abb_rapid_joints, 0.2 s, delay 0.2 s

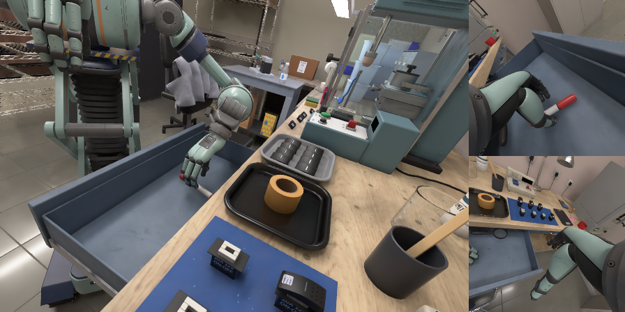R joints 104 13 -81 114 -110 102 -83, 451 48 345, 0 0 -100, 100 0 0, 96, tips 15 -12 123, 21 106 124, 4 106 125, -13 107 122. L joints 3 52 -11 116 71 -67 -32, 427 279 41, 1 0 -100, -54 84 0, 41, tips 15 -19 124, 21 -75 125, 4 -75 125, -12 -76 122. Torso joints 337. Camera 903 140 431, -76 40 -52, 36 92 18
T_ROB_R: MoveAbsJ [104.1,13.4,-81.1,114.2,-110.1,101.9,-83.1], vmax, fine, tool0;
T_ROB_R: g_MoveTo 96.0;
T_ROB_R: Set_thumb [14.9,-12.0,123.1];
T_ROB_R: Set_index [21.1,105.6,124.2];
T_ROB_R: Set_middle [3.9,106.3,125.3];
T_ROB_R: Set_ring [-12.6,106.7,121.6];
T_ROB_L: MoveAbsJ [2.5,52.2,-11.0,116.2,70.9,-67.0,-32.2], vmax, fine, tool0;
T_ROB_L: g_MoveTo 41.4;
T_ROB_L: Set_thumb [15.1,-18.6,124.3];
T_ROB_L: Set_index [21.1,-75.2,125.2];
T_ROB_L: Set_middle [3.9,-75.0,125.0];
T_ROB_L: Set_ring [-12.3,-75.9,121.9];
Set_torso [336.9];

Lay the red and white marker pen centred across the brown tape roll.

T_ROB_L: MoveAbsJ [2.1,51.6,-11.6,115.0,70.4,-66.0,-33.3], vmax, fine, tool0;
T_ROB_L: g_MoveTo 41.6;
T_ROB_L: Set_thumb [15.1,-18.2,124.0];
T_ROB_L: Set_middle [3.8,-74.9,125.0];
T_ROB_L: Set_ring [-12.3,-75.7,121.8];
